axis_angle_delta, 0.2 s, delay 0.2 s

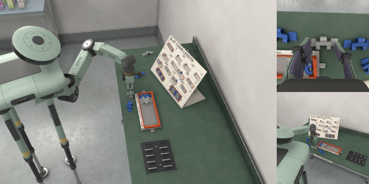R 616 -89 925, 0 0 -100, 29 96 0, 56. Base. Camera 70 -1339 2349, 30 61 -73, 90 -44 -1

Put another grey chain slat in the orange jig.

position: 0.0 0.2 -2.0; rotation: -0.09 -0.02 1.00 0.5; gripper: 5.1
base: 0.0 0.0 0.0
